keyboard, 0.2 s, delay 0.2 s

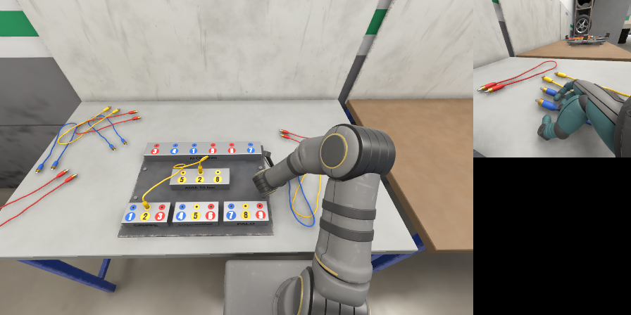R 191 649 501, 0 67 74, 100 0 1, 20, tips 14 19 91, 13 66 91, 5 37 60. Base. Head 0 50. Camera 650, 0 77 64, 100 0 0

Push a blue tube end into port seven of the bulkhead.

> r10 s11 x2 index 1 -4 0
